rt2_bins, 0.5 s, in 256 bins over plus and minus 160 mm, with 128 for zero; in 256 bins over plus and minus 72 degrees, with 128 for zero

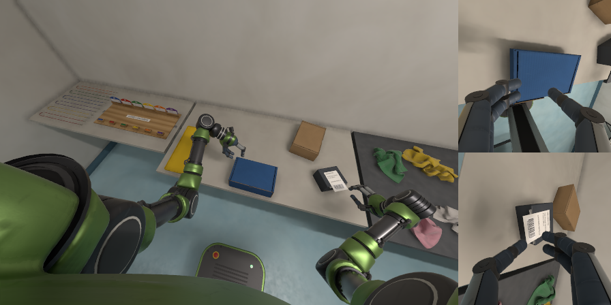R 537 -479 945, 67 32 -67, 60 30 74, 23, tips 0 -21 146, 12 20 147, -12 20 147. L 580 104 988, -2 -40 -92, -3 -91 40, 42, tips 0 30 145, 12 -29 146, -12 -29 147. Base. Head 15 55. Camera 104 17 1698, 55 15 -82, 26 -97 0

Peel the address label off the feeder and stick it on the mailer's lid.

0 134 131 104 136 113 127 207 128 128 128 128 128 128 128 128 128 128 128 128 128 128 128 169 128 128 128 128 128 128 128 128 128 128 128 128 128 128
